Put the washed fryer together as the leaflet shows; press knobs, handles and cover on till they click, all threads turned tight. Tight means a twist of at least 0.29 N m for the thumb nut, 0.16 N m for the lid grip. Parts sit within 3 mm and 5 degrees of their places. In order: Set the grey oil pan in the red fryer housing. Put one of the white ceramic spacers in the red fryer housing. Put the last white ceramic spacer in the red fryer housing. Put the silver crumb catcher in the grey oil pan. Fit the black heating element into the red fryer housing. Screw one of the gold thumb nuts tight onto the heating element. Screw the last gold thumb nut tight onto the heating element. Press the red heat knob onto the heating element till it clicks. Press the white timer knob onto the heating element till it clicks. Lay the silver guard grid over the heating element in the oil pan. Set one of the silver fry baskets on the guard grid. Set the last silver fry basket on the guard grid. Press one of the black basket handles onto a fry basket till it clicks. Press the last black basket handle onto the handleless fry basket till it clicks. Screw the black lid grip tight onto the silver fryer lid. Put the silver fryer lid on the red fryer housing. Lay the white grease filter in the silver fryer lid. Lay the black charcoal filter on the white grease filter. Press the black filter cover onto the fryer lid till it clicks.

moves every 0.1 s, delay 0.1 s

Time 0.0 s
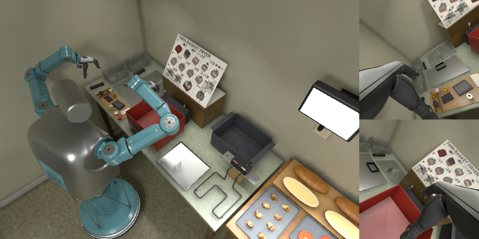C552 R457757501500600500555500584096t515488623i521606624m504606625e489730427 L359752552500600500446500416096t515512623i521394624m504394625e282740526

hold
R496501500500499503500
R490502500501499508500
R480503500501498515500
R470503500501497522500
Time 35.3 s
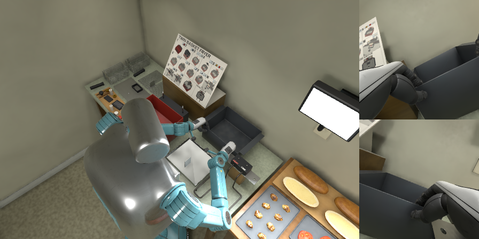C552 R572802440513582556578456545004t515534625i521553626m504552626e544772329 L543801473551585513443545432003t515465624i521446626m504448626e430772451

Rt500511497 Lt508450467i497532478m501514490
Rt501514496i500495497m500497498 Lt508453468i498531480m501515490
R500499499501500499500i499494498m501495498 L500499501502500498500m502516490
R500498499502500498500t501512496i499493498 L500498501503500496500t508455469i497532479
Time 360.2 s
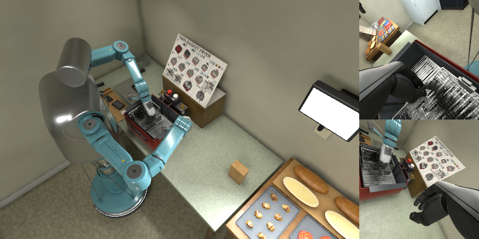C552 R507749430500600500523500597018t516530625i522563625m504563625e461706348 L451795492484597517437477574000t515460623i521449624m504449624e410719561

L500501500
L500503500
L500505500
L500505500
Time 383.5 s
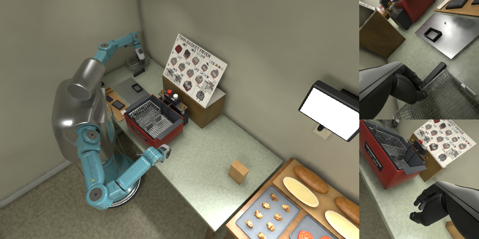C552 R479787413500600500549500587018t516530625i522563625m504563625e415751345 L418814653483597520436474572003t516464624i521445625m504447626e370753609

Lt503473487i499520491m500508494
Lt506458473i497530482m501514490
Lt508455468i498531480m501516489
L500498500t508455469i499531480m502516490
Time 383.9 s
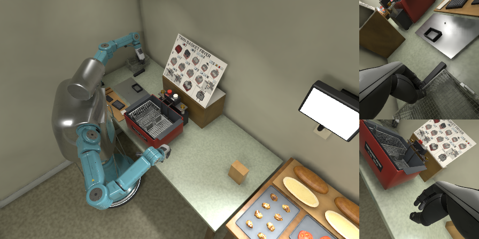C552 R479787413500600500549500587018t516530625i522563625m504563625e415751345 L418814653483597520436474572000t515461623i520449624m503448624e370753609

L500495500
L500488500m501516491
L500481500
L500475499
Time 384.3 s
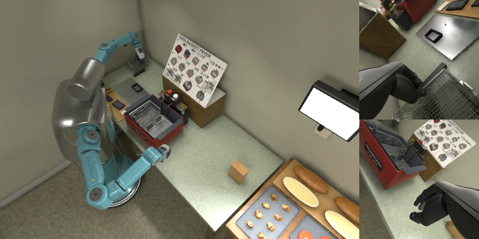C552 R479787413500600500549500587018t516530625i522563625m504563625e415751345 L418811653483597520436474572000t516461623i521449624m504449624e370753609

L500474500
L500482500
hold
L500499500500500501500
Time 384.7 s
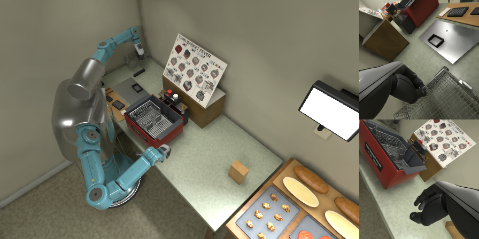C552 R479787413500600500549500587018t516530625i522563625m504563625e415751345 L418803653484597520436474572000t516461623i521449624m504449624e369750609

hold
L500499500
L500499499
L502497497
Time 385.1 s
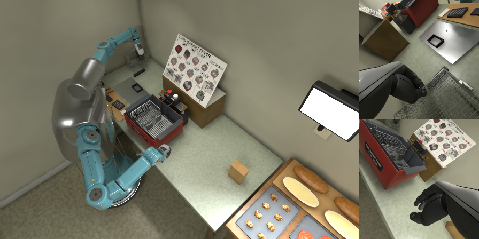C552 R479787413500600500549500587018t516530625i522563625m504563625e415751345 L418803653483597519436474573000t516461623i521449624m504449624e370750609

L505495494
L511492489
L517490483
L523491475500499500500
